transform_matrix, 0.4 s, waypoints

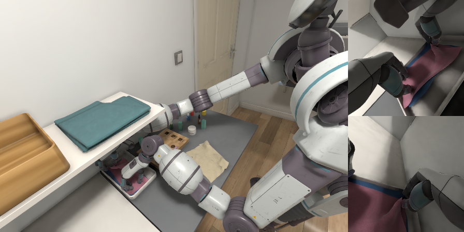R 929 158 41, 18 4 -98, 69 70 16, 15, tips 22 40 153, 29 76 155, 6 76 154. L 741 212 29, 4 4 -100, -71 -70 -6, 24, tips 21 -36 153, 29 -80 155, 6 -81 154. Base. Camera 352 606 755, 28 -78 -57, -96 -27 -9
right matrix: -0.698 0.693 0.183 0.929 0.709 0.704 0.041 0.158 -0.100 0.159 -0.982 0.041; gripper: 0.015; thumb: 0.022 0.040 0.153; index: 0.029 0.076 0.155; middle: 0.006 0.076 0.154
left matrix: 0.703 -0.710 0.043 0.741 -0.711 -0.702 0.045 0.212 -0.002 -0.062 -0.998 0.029; gripper: 0.024; thumb: 0.021 -0.036 0.153; index: 0.029 -0.080 0.155; middle: 0.006 -0.081 0.154
base: 0.000 0.000 0.000

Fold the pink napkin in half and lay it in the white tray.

right matrix: -0.695 0.688 0.209 0.933 0.713 0.698 0.071 0.166 -0.097 0.199 -0.975 0.043; gripper: 0.024; thumb: 0.022 0.036 0.153; index: 0.030 0.081 0.154; middle: 0.006 0.080 0.154
left matrix: 0.703 -0.710 0.044 0.741 -0.711 -0.701 0.046 0.212 -0.002 -0.064 -0.998 0.028; gripper: 0.025; thumb: 0.021 -0.035 0.153
